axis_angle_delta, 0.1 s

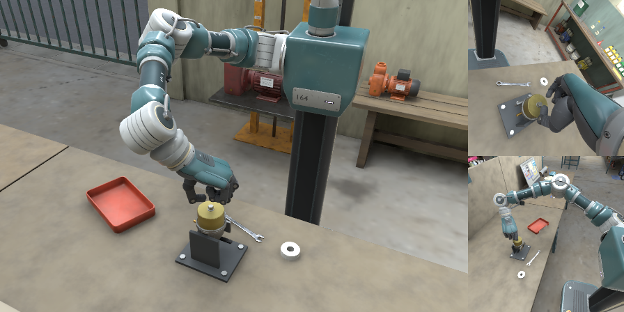R 575 -92 160, -1 0 -100, -56 83 0, 10, tips 18 29 106, 18 64 107, 6 44 74, -10 40 66, -21 39 59. Camera 1126 169 686, -77 -30 -56, -37 93 1

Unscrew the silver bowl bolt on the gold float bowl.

position: 0.0 -0.2 -0.1; rotation: -0.01 -0.02 -1.00 25.2; gripper: 1.0; thumb: 0.0 0.0 0.0; index: 0.0 0.0 0.0; middle: 0.0 0.0 0.0; ring: -0.1 0.0 0.0; little: -0.1 0.0 0.0
